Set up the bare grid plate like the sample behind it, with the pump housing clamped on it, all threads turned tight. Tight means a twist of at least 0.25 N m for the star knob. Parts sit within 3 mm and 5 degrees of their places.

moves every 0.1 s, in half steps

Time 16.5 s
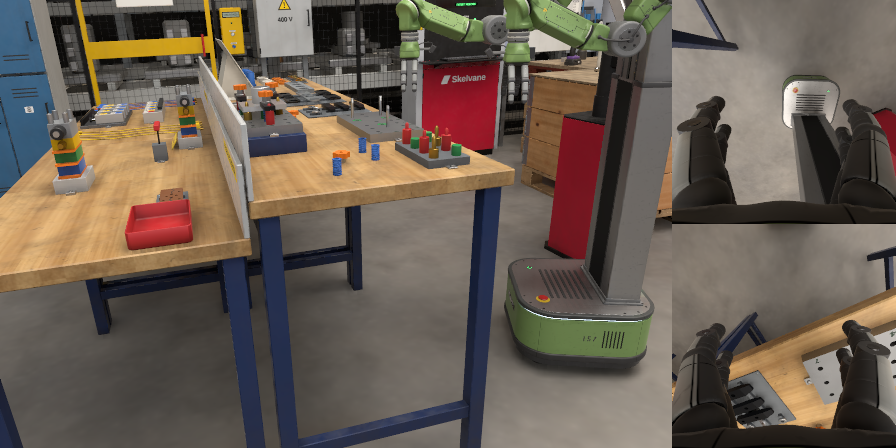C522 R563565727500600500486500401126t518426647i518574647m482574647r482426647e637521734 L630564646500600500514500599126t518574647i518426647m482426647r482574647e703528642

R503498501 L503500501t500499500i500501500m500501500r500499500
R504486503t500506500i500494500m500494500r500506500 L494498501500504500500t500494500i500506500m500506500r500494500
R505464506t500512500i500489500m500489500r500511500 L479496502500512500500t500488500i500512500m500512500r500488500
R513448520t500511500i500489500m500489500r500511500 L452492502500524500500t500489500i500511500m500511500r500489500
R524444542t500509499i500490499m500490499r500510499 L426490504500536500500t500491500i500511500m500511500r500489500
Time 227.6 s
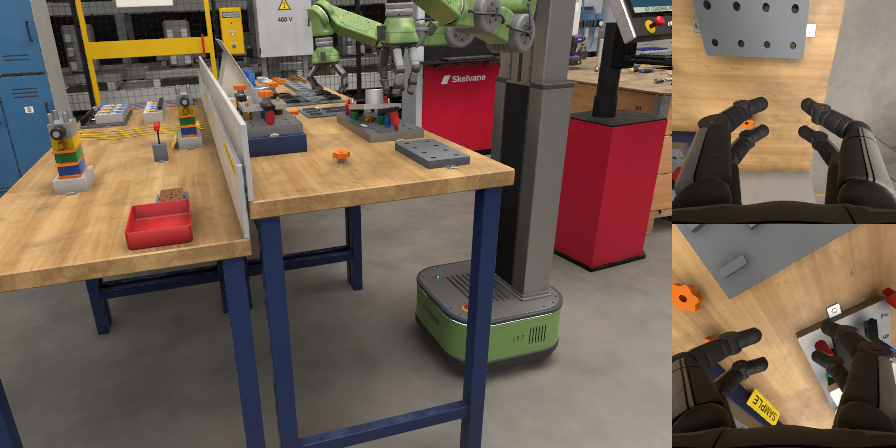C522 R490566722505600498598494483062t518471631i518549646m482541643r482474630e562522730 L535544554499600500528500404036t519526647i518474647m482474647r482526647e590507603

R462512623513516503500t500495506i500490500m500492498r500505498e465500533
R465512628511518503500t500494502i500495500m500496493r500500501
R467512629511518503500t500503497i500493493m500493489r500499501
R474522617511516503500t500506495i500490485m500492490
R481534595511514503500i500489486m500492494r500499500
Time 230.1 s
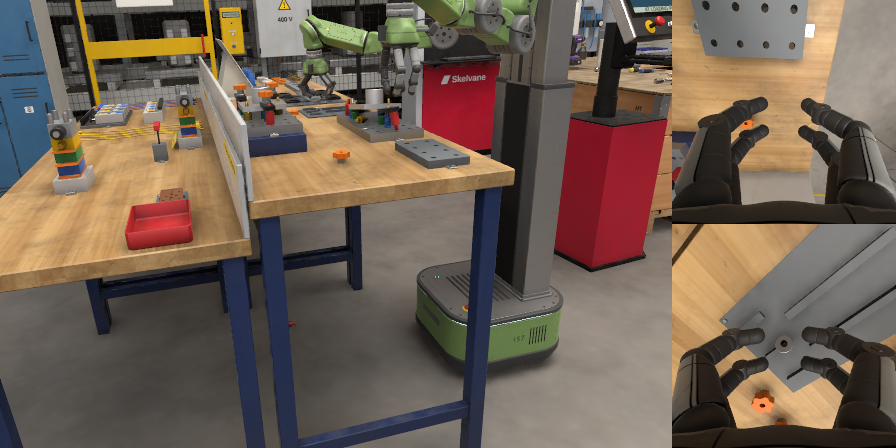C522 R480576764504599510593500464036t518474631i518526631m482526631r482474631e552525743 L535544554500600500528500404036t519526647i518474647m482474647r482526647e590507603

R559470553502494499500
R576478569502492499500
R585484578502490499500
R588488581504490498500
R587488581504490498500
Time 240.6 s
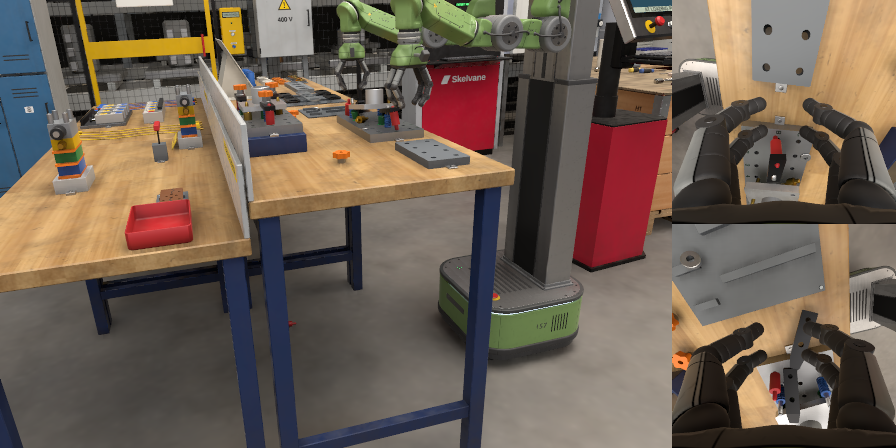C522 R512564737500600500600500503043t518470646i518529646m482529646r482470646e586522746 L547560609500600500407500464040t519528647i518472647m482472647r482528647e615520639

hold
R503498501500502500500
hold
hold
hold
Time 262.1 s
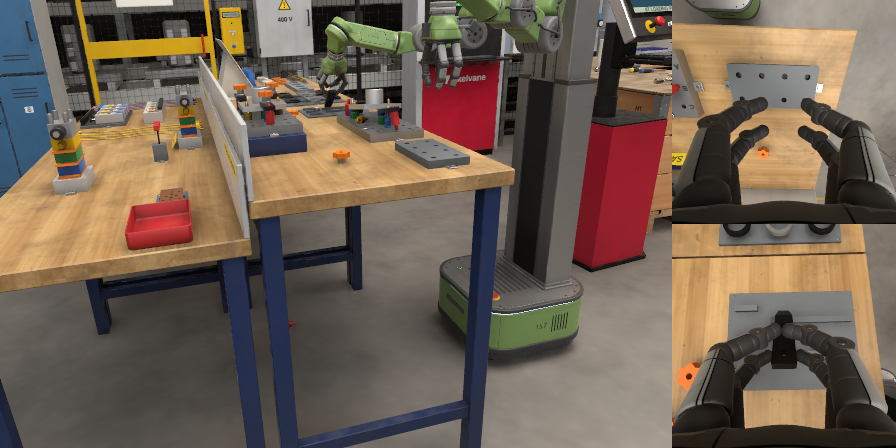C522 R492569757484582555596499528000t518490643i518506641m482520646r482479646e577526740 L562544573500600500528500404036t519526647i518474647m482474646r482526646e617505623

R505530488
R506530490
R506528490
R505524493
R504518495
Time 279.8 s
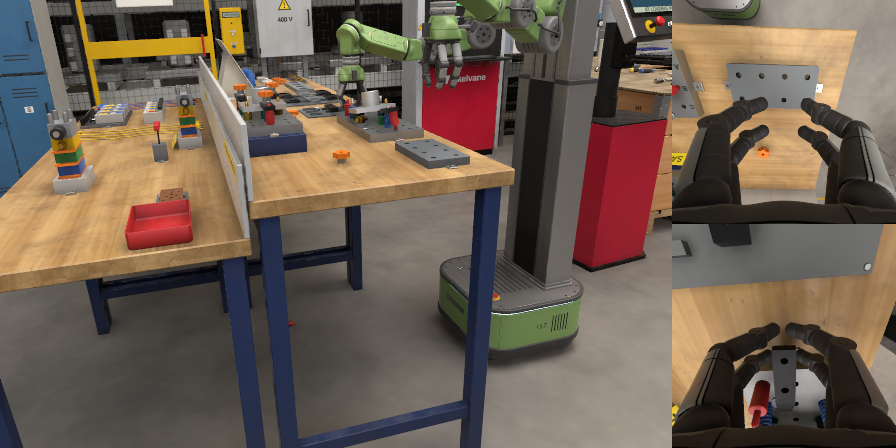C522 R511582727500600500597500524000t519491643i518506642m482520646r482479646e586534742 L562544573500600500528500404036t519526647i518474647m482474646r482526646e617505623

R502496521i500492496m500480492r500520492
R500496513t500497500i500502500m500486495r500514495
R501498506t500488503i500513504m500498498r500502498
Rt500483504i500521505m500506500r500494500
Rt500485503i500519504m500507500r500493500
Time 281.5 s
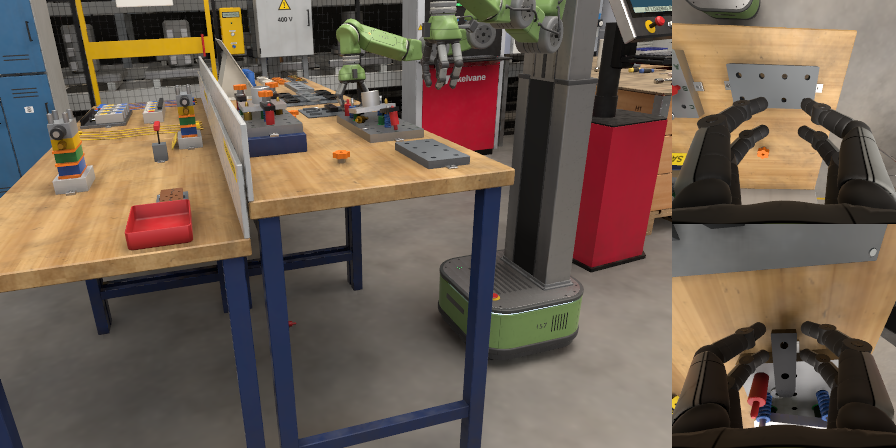C522 R512582723502600492597500524039t519473646i518527646m482527646r482473646e586534743 L562544573500600500528500404036t519526647i518474647m482474646r482526646e617505623

R507500483497500499500
R506500481
R506498481
R507498483
R506500486t500502500i500498500m500498500r500502500
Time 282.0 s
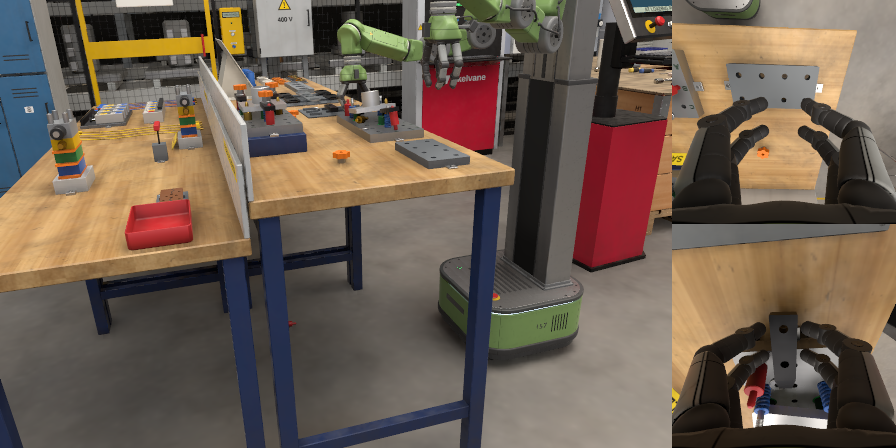C522 R514582718502600491597500524039t519473646i518527646m482527646r482473646e586534742 L562544573500600500528500404036t519526647i518474647m482474646r482526646e617505623

Rt500508500i500492500m500492500r500507500
Rt500506500i500495500m500495500r500505500
R501502502t500508498i500487497m500488497r500512497
Rt500518493i500473488m500473489r500527489
Rt500528486i500459477m500460478r500540478
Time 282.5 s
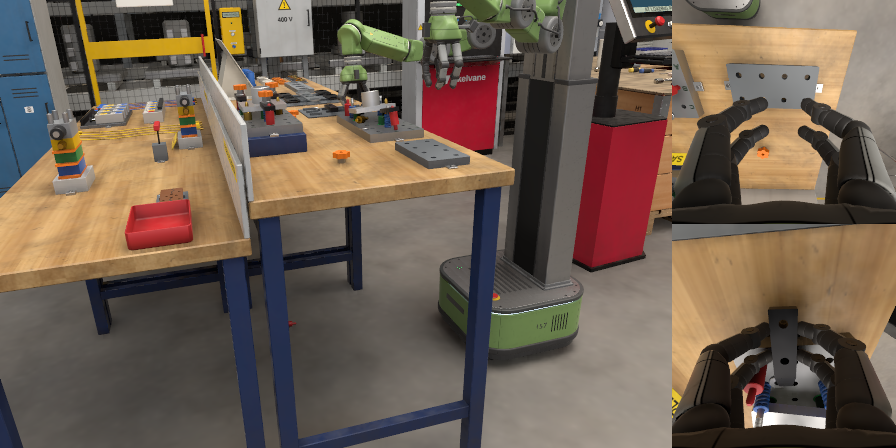C522 R514582717502600491597500524024t519480646i518520646m482520645r482480645e586534741 L562544573500600500528500404036t519526647i518474647m482474646r482526646e617505623

Rt500529485i500458475m500459476r500541476
Ri500459476m500460477
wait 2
R502492508
R499484516
R495482530
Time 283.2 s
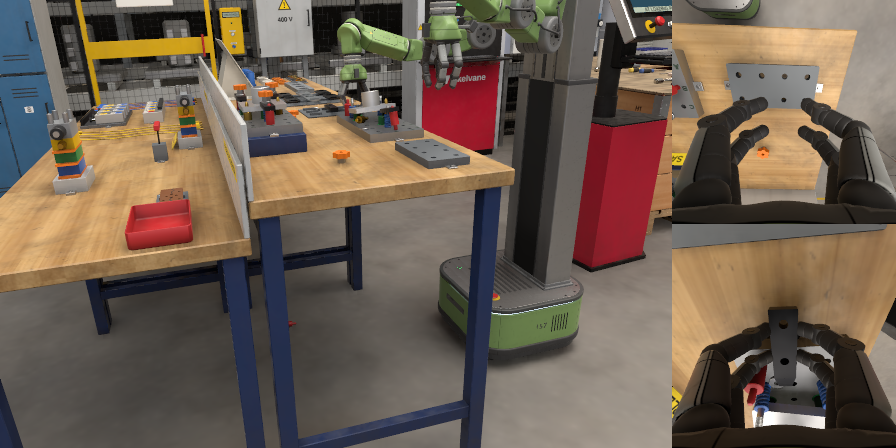C522 R513581719503600491597500524023t519481645i518520646m482520645r482481645e586534742 L562544573500600500528500404036t519526647i518474647m482474646r482526646e617505623

R491484543
R490486550
R489488553
R490492555
R492494558503498501500
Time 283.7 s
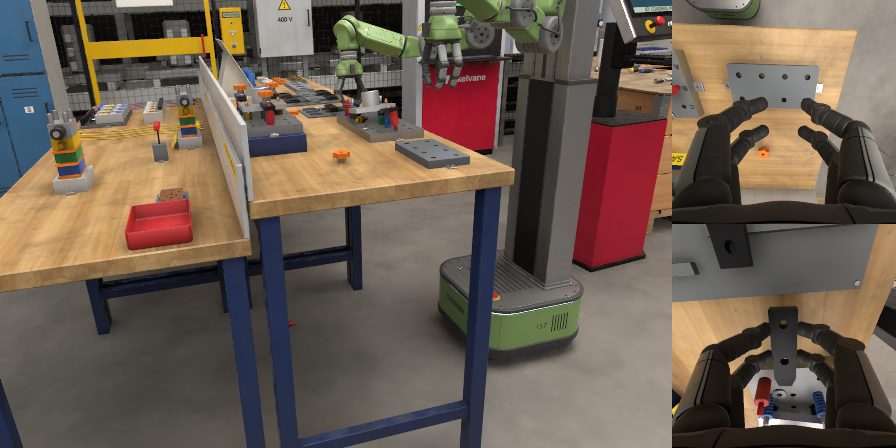C522 R510578733502600491597500524023t519481645i518520646m482520645r482481645e584532746 L562544573500600500528500404036t519526647i518474647m482474646r482526646e617505623

R490494568505496502500
R488496578506496504500
R488498582508498503500
R488498582508498503500
R489498575508498503500
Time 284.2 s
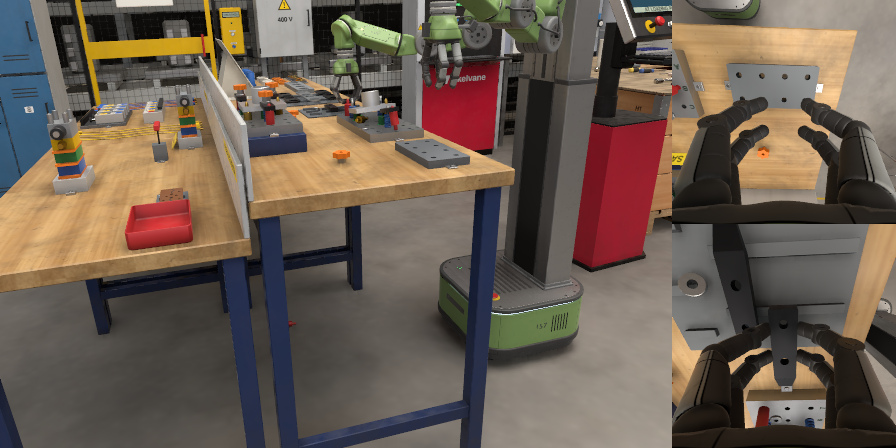C522 R506578754500600497596500527023t519481645i518520646m482520645r482481645e582530752 L562544573500600500528500404036t519526647i518474647m482474646r482526646e617505623

R490502568505498502500
R492504551
R495502539503500501500
R496504531
R495504530
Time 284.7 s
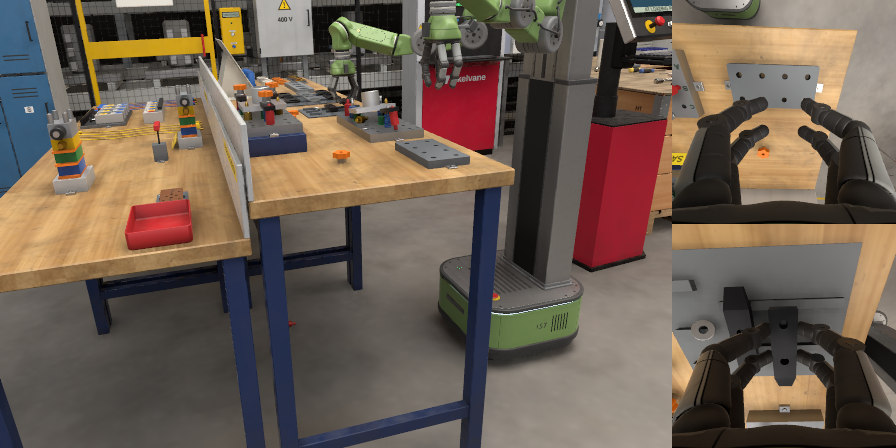C522 R504580766500600500596500527023t519481645i518520646m482520645r482481645e580530757 L562544573500600500528500404036t519526647i518474647m482474646r482526646e617505623

R498504526e492492511
R498502521
R498502514
R500500509
hold
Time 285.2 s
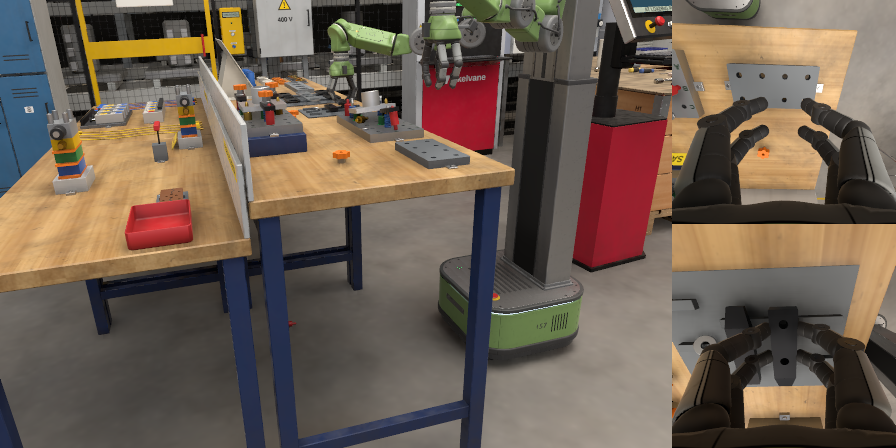C522 R503582770500600500596500527023t519481645i518520646m482520645r482481645e579529759 L562544573500600500528500404036t519526647i518474647m482474646r482526646e617505623

R502496504
hold
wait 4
R504498498
hold
R502496499
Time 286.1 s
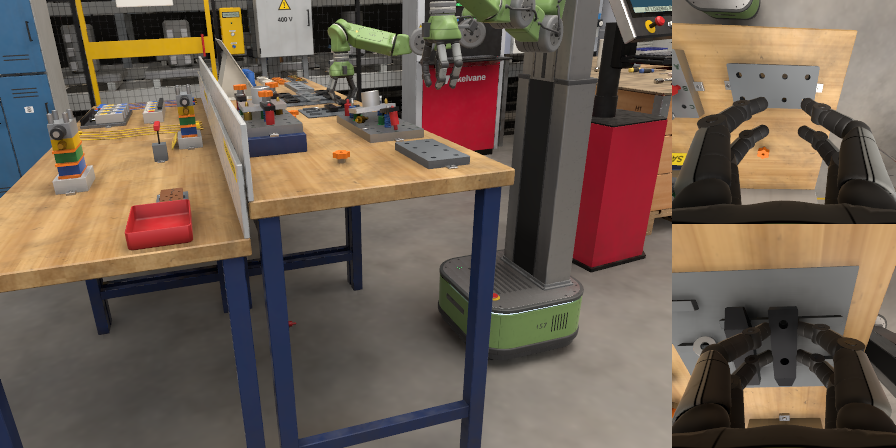C522 R503582770500600500596500527023t519481645i518520646m482520645r482481645e579529759 L562544573500600500528500404036t519526647i518474647m482474646r482526646e617505623

hold
hold
hold
R503500501498498501500
R503504501
R503506501
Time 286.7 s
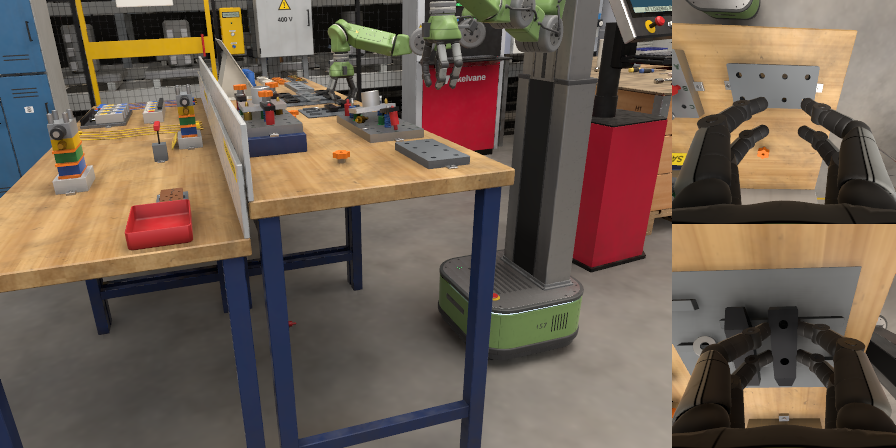C522 R503582770500600499596501528023t519481645i518520646m482520645r482481645e579529759 L562544573500600500528500404036t519526647i518474647m482474646r482526646e617505623

R502508499t500522491i500467484m500468485r500532484
R502508499t500508497i500488496m500488496r500512496
R502506499500500500500t500499500i500500501m500501500r500500501
Rt500499500i500501500r500499500
Rt500499500i500502500m500501500r500499500
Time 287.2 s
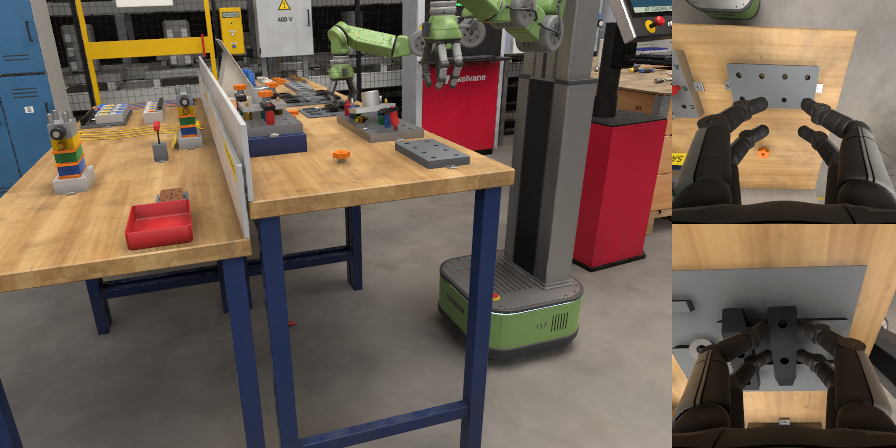C522 R503584770500600499596500528027t519478646i518521646m482522646r482478646e579530759 L562544573500600500528500404036t519526647i518474647m482474646r482526646e617505623

Rt500499500i500503500m500501500r500499500
Rt500498499i500504500m500502499r500498499
hold
Ri500504501m500501500
Rt500501500
Ri500504501
R503498501 L501498506t500503500i500497500m500498500r500503500
R503476501i500504501 L494500523t500508500i500492500m500492500r500508500
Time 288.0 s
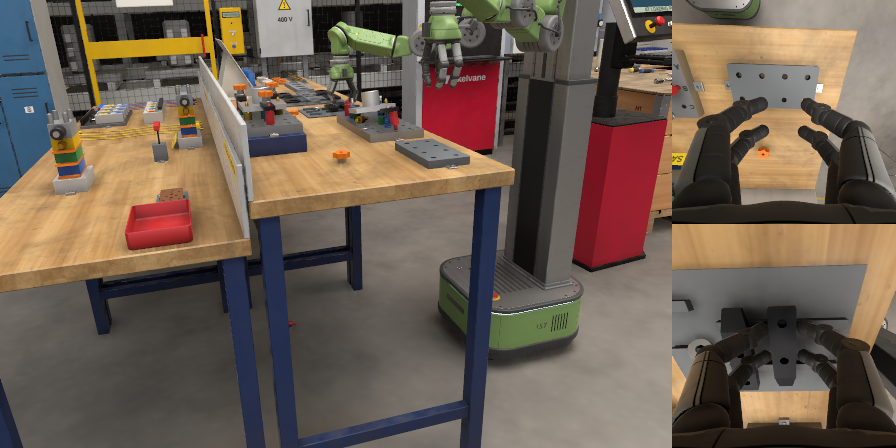C522 R503584770500600499596500528032t519476645i518524645m482524646r482476645e579530759 L562544574500600500528500404037t519527647i518473647m482474646r482526646e617505623

R503446501500502500500t500498501i500503501m500501501r500498501 L486502548499500498500t500510500i500490500m500489500r500511500
R502420504500512500500i500501501m500502501 L476502575496502497500i500492500e492516538
R504412503500524500500t500498501 L467502598496504497500e490518546
R504422503500540500500e494472501 L463504611498504496500e487514549
R503440501499556498500 L460504615498504496500e487506549
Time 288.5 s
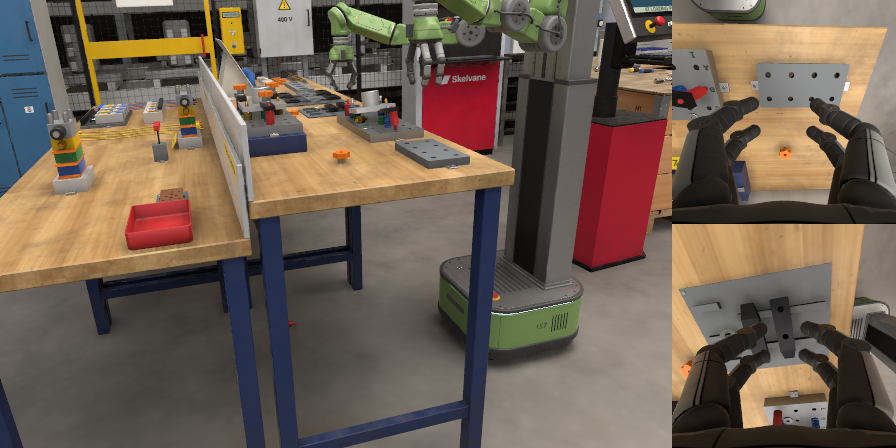C522 R503566770499600500599501511036t519474646i518526647m482526647r482474646e578522759 L554544594502600497526497404057t519536647i518464647m482463646r482537646e616508633

R503454501499568498500 L459508613498504496500e484502548
R501456502500574500500 L460504610498502496500e483500545
R504462503499574498500 L463506611498502496500e477502543
R504460503499576498500e490490503 L461506612498504496500e474498542
R504458503500576500500 L461506612498504496500e470492542
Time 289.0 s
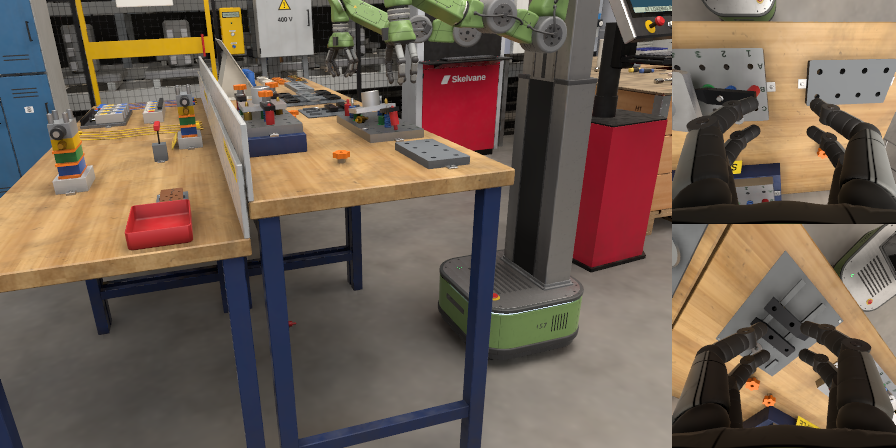C522 R503555771500600499584500447036t519474646i518526647m482526647r482474646e575518760 L543546624505600494523493403057t519536647i518463647m482463646r482537646e611508646

R505460502502574499500 L463506611498504496500
R505460502501572497500 L463504611498504496500
R504464500499568498500 L463504611499504498500
R503470501500554500500 L460504610499504498500
R504478500500538500500e496490500 L462504609497504499500e453490549
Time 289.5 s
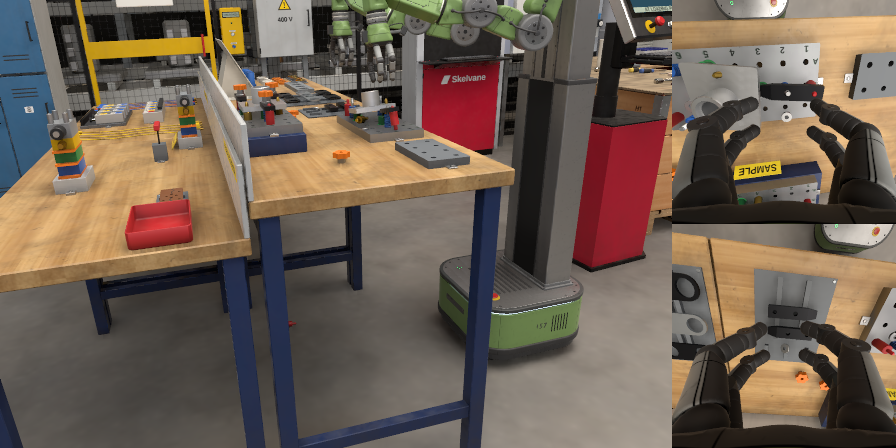C522 R504545771500600500537500407036t519474646i518526647m482526647r482474646e575510760 L532548655509599491519489402057t519536647i518463647m482463646r482537646e602504658

R504488498500520500500 L463504607497504499500e452490551
L467504598499502498500e451492550
L476502571499502498500e462500535
Re506474499 L487500540
L495498521
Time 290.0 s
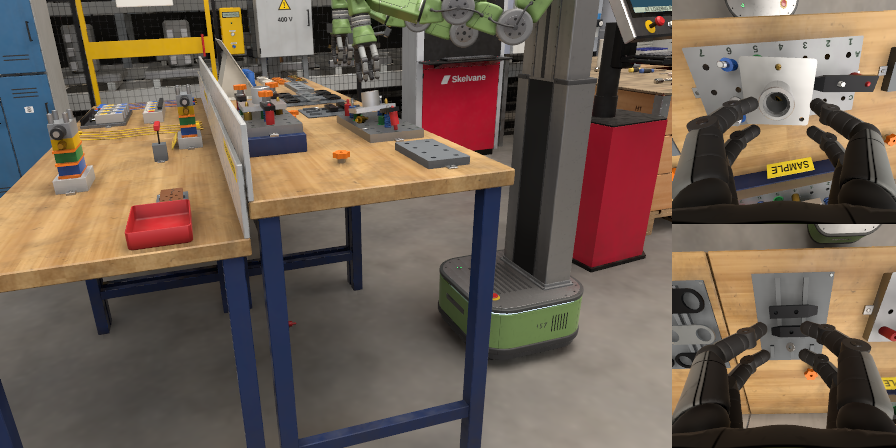C522 R504544772501600500528500404036t519474646i518526647m482526647r482474646e576507760 L524549677512599488517486402057t519536647i518463647m482463646r482537646e592502669

L500498509
L505504504
L502498504
hold
L500498500
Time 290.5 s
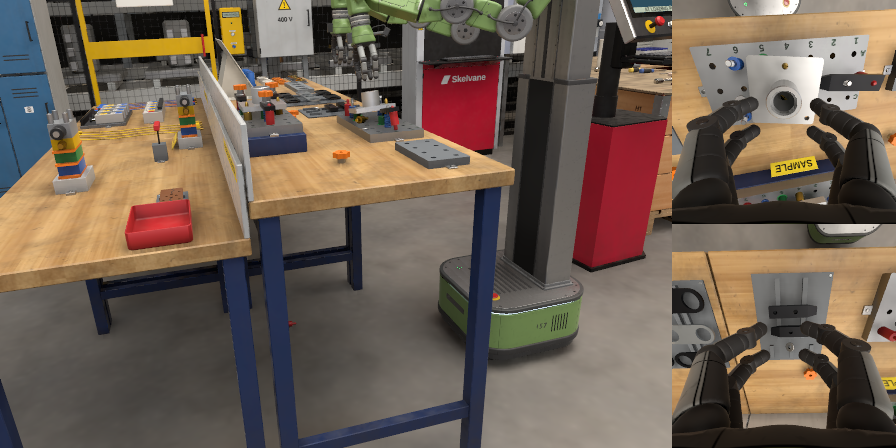C522 R504544771500600500528500404036t519474646i518526647m482526647r482474646e576506760 L523549679511599488517486402057t519536647i518463647m482463646r482537646e591501670

hold
L504498498
hold
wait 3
L504498498
L504498495
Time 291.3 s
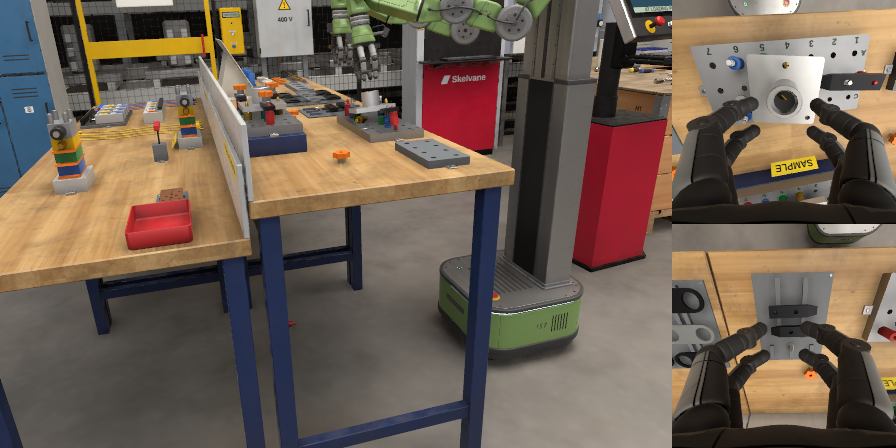C522 R504544771500600500528500404036t519474646i518526647m482526647r482474646e576506760 L523549679511599488517487402057t519536647i518463647m482463646r482537646e591501670

hold
hold
hold
L505514497
L509528495
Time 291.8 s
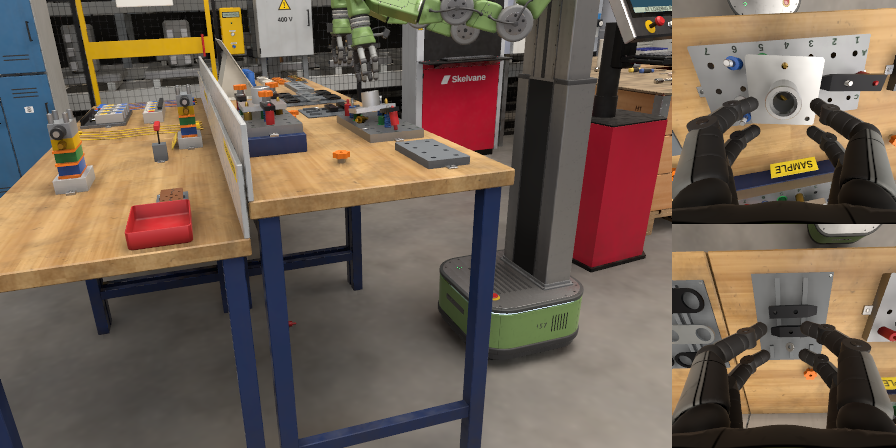C522 R504544771500600500528500404036t519474646i518526647m482526647r482474646e576506760 L523552678511599488517486402057t519536647i518463647m482463646r482537646e591502670

L510532493
L508528494500502500500
L506528495
L506526495
L507526496
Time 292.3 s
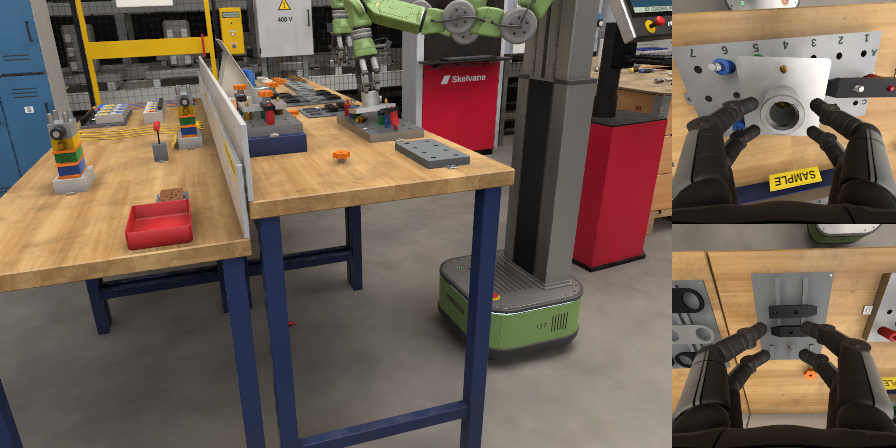C522 R504544771500600500528500404036t519474646i518526647m482526647r482474646e576506760 L524560677511599488516486402057t519536647i518463647m482463646r482537646e593509669

L507524496
L506524495
L506522495
L505512497
hold
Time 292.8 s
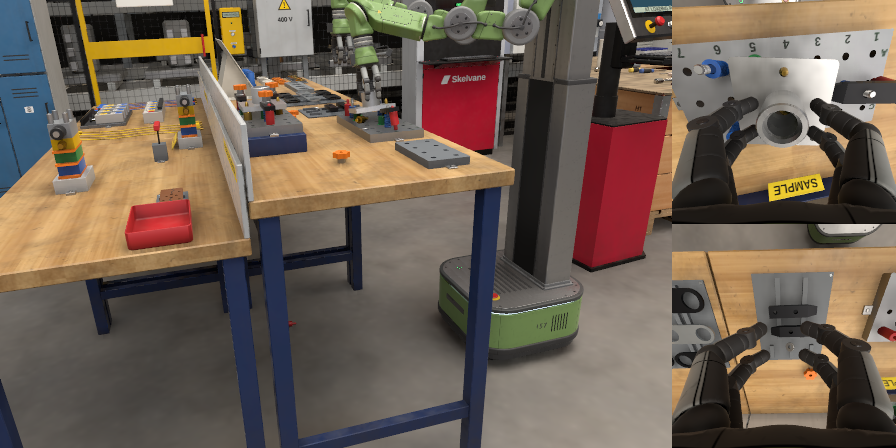C522 R504544771500600500528500404036t519474646i518526647m482526647r482474646e576506760 L525565677511599488516486402057t519536647i518463647m482463646r482537646e594513669

hold
Lt500497500i500503500m500503500r500497500
Lt500491500i500508500m500508500r500492500
Lt500488500i500512500m500512500r500488500
Lt500494500i500511500m500511500r500489500
Lt500498500i500500499m500499500r500495500
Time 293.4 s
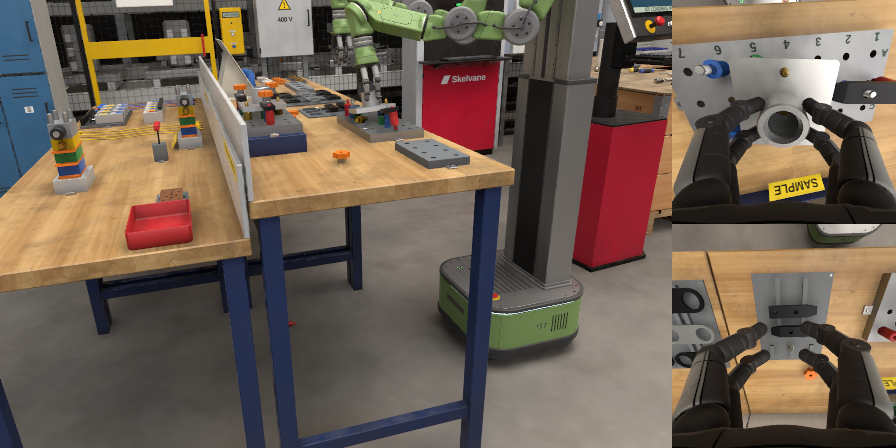C522 R504544771500600500528500404036t519474646i518526647m482526647r482474646e576506760 L525565677511599488516486402041t519528647i518471647m482470647r482529647e594513669

Lt500492497i500510497m500510497r500491497
L503500496t500479492i500528489m500528490r500473490
Lt500469487i500543480m500544480r500459480
Lt500468485i500546476m500546477r500457477
Li500545477r500458478
Lt499470486i500544478m500544478
Lt498471487i500543479m500543479r500459479
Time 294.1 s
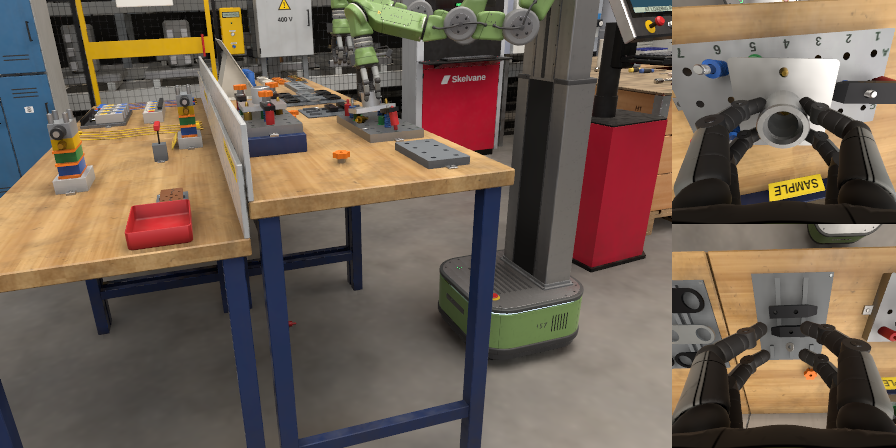C522 R504544771500600500528500404036t519474646i518526647m482526647r482474646e576506760 L525565677511599488516487402034t520523646i518473646m482472646r482526646e594513669

Li500542479m500542479
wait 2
L504494498501500502500t499472487i500542480m500542480r500460480
L505492497502502504500
L505490497502502504500
L505488497502502504500
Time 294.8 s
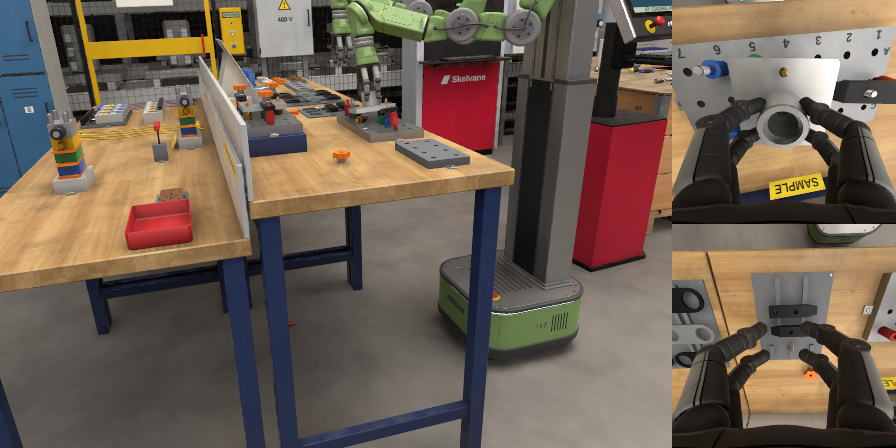C522 R503544771500600500528500404036t519474646i518526647m482526647r482474646e576506760 L525565677509599489515488402034t520523645i518473646m482472646r482526646e595514668

L508488498504502503500
L506488499505502504500
L506488499
L506488499502502504500
L506488499502502504500
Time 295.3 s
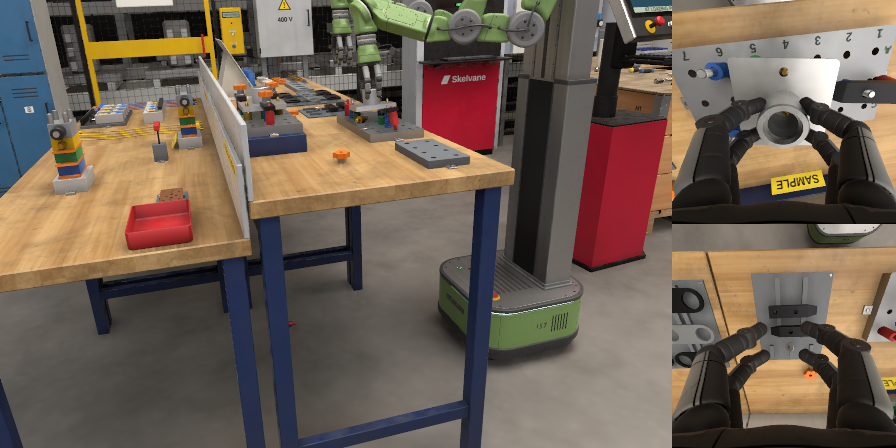C522 R504544771500600500528500404036t519474646i518526647m482526647r482474646e576506760 L526563676506599491514491401034t520523646i518473646m482472646r482526646e597515667

L505486497502502504500t498472487i501542479m501542479r501460479
L504482498502502504500
L506486499502502504500
L506490499502502504500i501542479m501542479r501459479
L506490499502502504500
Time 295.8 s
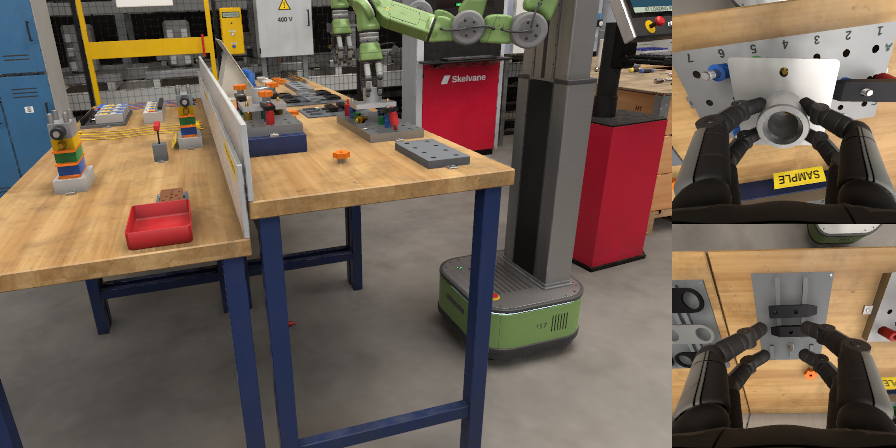C522 R504544771500600500528500404036t519474646i518526647m482526647r482474646e576506760 L527562676503600493512493401034t520524646i518473646m482472646r482526646e599516667

L505490497i501543479m501542479r501459479
L505490497501502502500i501543479m501542479r501459479
Li501542479m501542479r501459479
L504492500501500502500i501542479m501542479r501459479
L504492500i501542479m501542479r501459479
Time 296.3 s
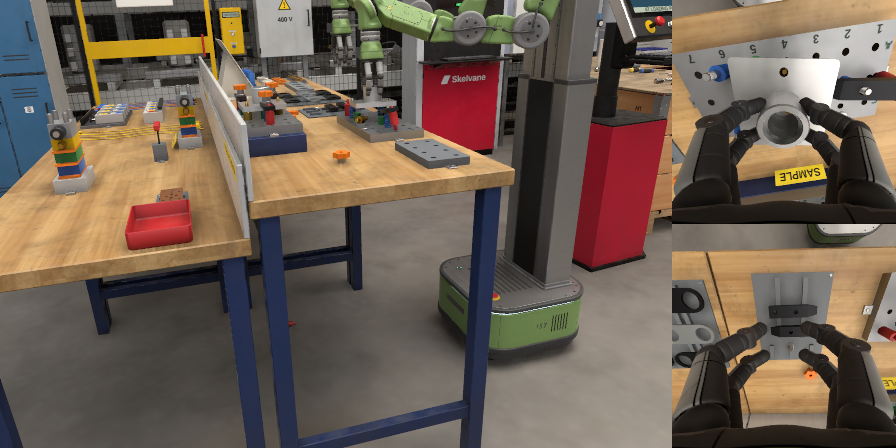C522 R504544771500600500528500404036t519474646i518526647m482526647r482474646e576506760 L527561676501600494511494401034t520524646i518473646m482472646r482526646e600517666

Li501542479m501542479r501459479
Li501542479m501542479r501459479
Li502542479m502542479r502459479
Li502542479m502542479r502459479
Li502542479m502542479r502459479
L504494498501500502500i502542479m502542479r502459479
Li502542479m502542479r502459479
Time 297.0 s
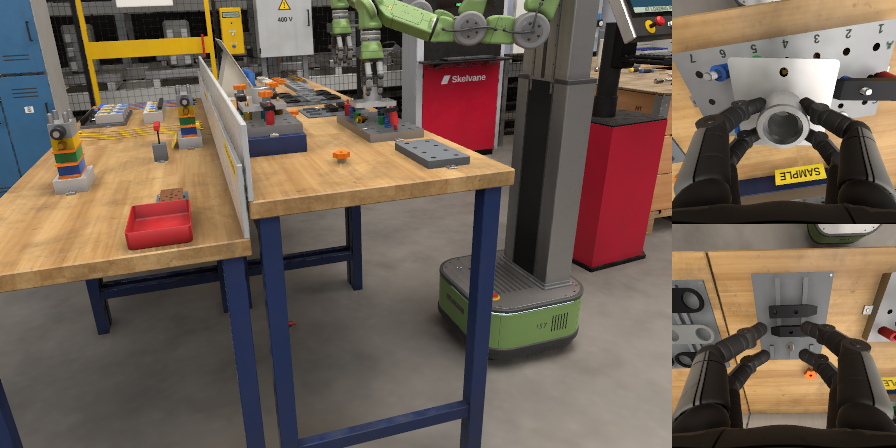C522 R504544771500600500528500404036t519474646i518526647m482526647r482474646e576506760 L527561676501600494512494401034t520524646i518473646m482472646r482526646e601517666

Lt498472488i502542479m502542479r502459479
Li502542479m502542479r502459479
Li502542479m502542479r502459479
L508494498i502542479m502542479r502459479
L512494496i502542479m502542479r502459479
L512494496502502499500i502542479m502542479r502460479
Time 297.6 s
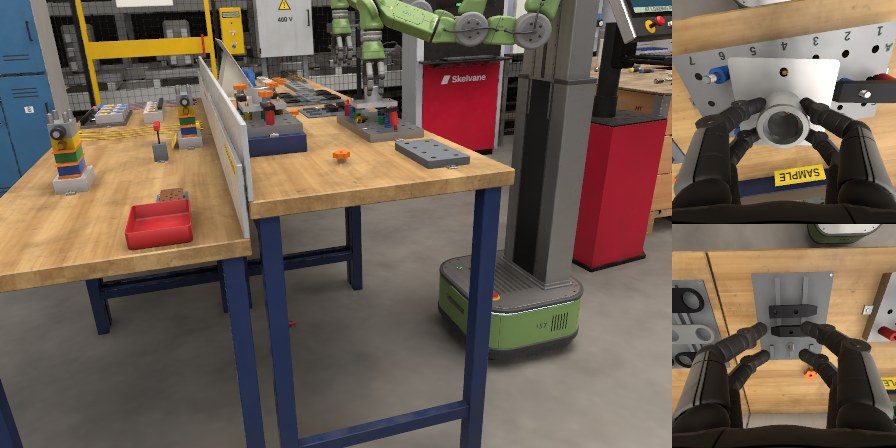C522 R504544771500600500528500404036t519474646i518526647m482526647r482474646e576506760 L528561676501600494511494401035t519524646i518473646m482472646r482526646e602517666

L512494496i502542479m502542479r502460479
L509494495i502542480m502542480r502460480
L507494496i502542480m502542480r502460480
L507494496i502542480m502542480r502460480
Li502542480m502542480r502460480
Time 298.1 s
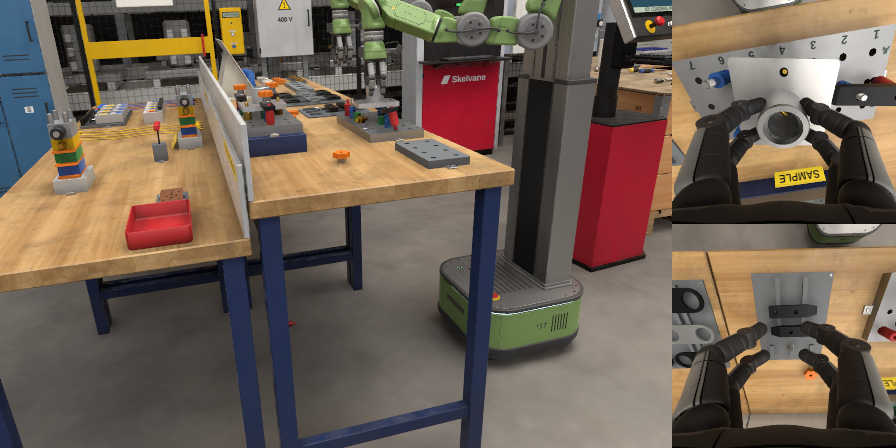C522 R504544771500600500528500404036t519474646i518526647m482526647r482474646e576506760 L529561675501600495511495401035t519524646i518473646m482472646r482526646e603517665

L507494496i502542480m502542480r502460480
L507494496i502541480m502542480r502460480
L507494496t498473488i502541480m502542480r502460480
L507494496i502541480m502542480r502460480
Li502541480m502542480r502460480
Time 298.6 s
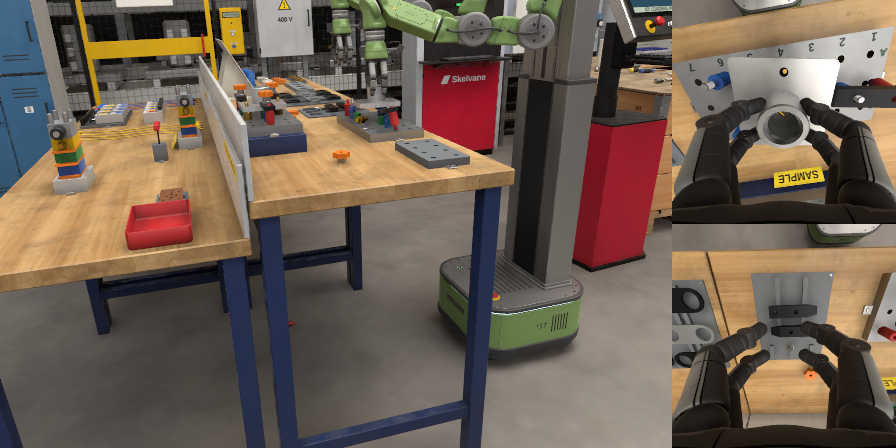C522 R504544771500600500528500404036t519474646i518526647m482526647r482474646e576506760 L530561675501600495511495401035t519524646i518473646m482472646r482526646e604517665

L505496497t498472488i502542479m502542479r502460479
L505496497i502542479m502542479r502459479
Li502542479m502542479r502459479
Li502542479m502542479r502459479
Li502542480m502542479r502460479
Li502542480m502542479r502460479
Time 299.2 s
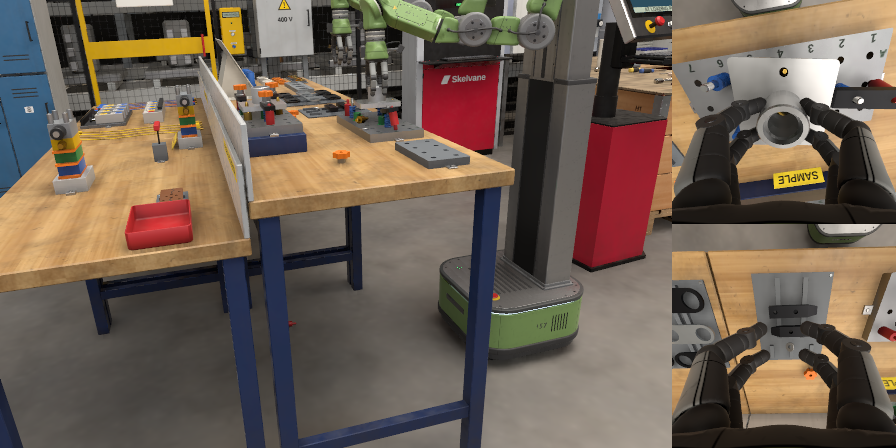C522 R504544771500600500528500404036t519474646i518526647m482526647r482474646e576506760 L530561675502600495511495401035t519524646i518473646m482472646r482526646e604518665

Li503542480m503542479r503460479
Li503542480m503542479r503460479
Li503542480m503542479r503460479
Li503542480m503542479r503460479
Li503542480m503542479r503460479
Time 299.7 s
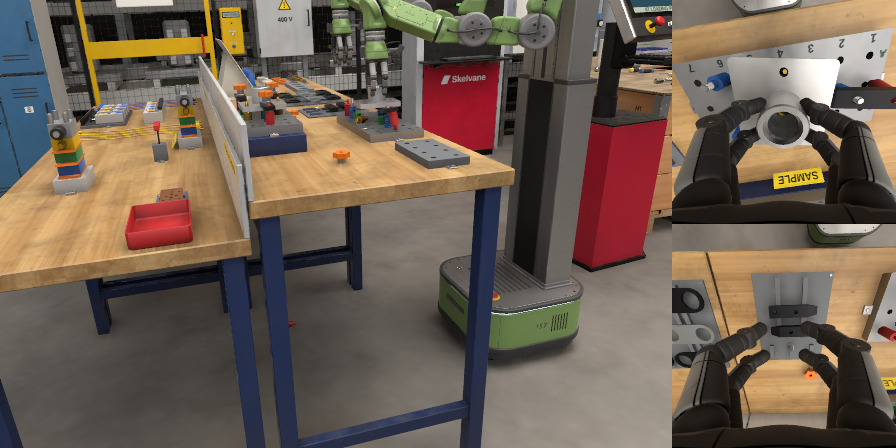C522 R504544771500600500528500404036t519474646i518526647m482526647r482474646e576506760 L530561675502600495511495401035t519524646i518473646m482472646r482526646e604518665

Li503542480m503542479r503460479
Li503542480m503542479r503460479
L501494497498500501500i503542480m503542479r503460479
L498494496i503542480m503542479r503460479
Li503541479m503542479r503460479
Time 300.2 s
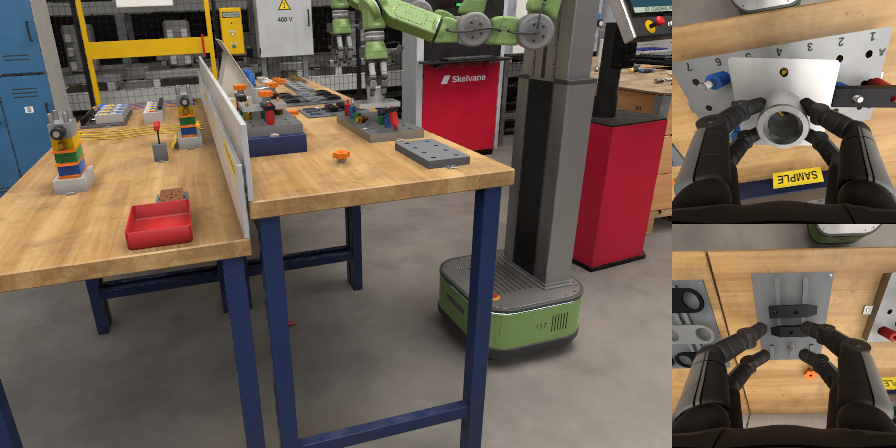C522 R504544771500600500528500404036t519474646i518526647m482526647r482474646e576506760 L530561674502600495511494401035t519524646i518473646m482472646r482526646e603517665

L501494497499500503500i503541480m503542479r503460479
L503494496i503541480m503542479r503460479
Li503541480m503542479r503460479
L503492496i503541480m503542479r503460479
L502494495t498473488i503541480m503542479r503460479
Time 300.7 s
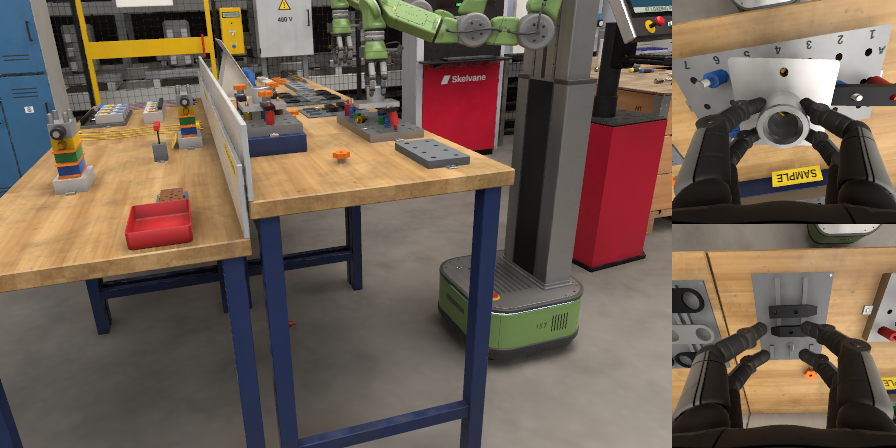C522 R504544771500600500528500404036t519474646i518526647m482526647r482474646e576506760 L529561674501600494511494401035t519524646i518473646m482472646r482526646e603518665

L504494494i503541480m503542479r503460479
Li503541480m503542479r503460479
Lt498472488i503542480m503542479r503459479
L504494495i503542480m503542479r503459479
Li503542480m503542479r503459479
Li503542480m503542479r503460479
